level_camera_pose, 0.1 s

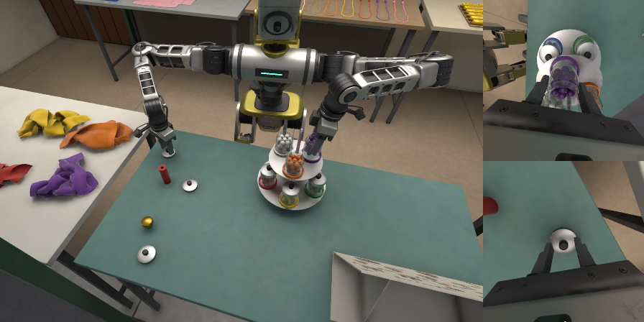R -318 799 755, 0 100 0, -75 -1 67, 41. L 218 608 591, -17 98 4, -21 0 -98, 55. Base. Camera 832, -1 76 65, 100 2 0
R420700439500600500425499567041 L555652398483598504479500402055 B500500500

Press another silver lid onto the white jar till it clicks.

R420701439500600500425500567009 L555654398483598504479500402049
